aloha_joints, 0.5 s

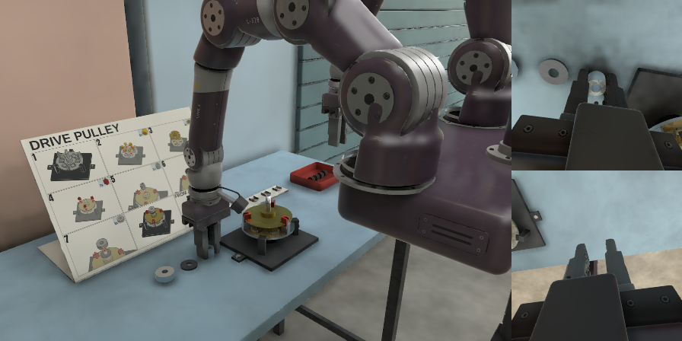R joints 3 10 37 109 1 25 -4, 373 -204 1036, 0 1 -100, 1 -100 -1, 25. L joints -1 51 32 83 0 14 2, 445 179 856, 0 0 -100, 0 -100 0, 23. Torso joints 827. Base. Camera -162 676 1344, 64 -68 -36, -73 -68 0
[-0.025, 0.896, 0.551, 1.455, -0.004, 0.241, 0.033, 0.24, 0.052, 0.168, 0.640, 1.899, 0.014, 0.428, -0.076, 0.26, 0.827, 0.000, 0.000, 0.000]

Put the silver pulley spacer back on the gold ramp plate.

[-0.035, 0.724, 0.538, 1.569, -0.003, 0.310, 0.042, 0.00, 0.052, 0.166, 0.641, 1.901, 0.015, 0.426, -0.077, 0.26, 0.827, 0.000, 0.000, 0.000]
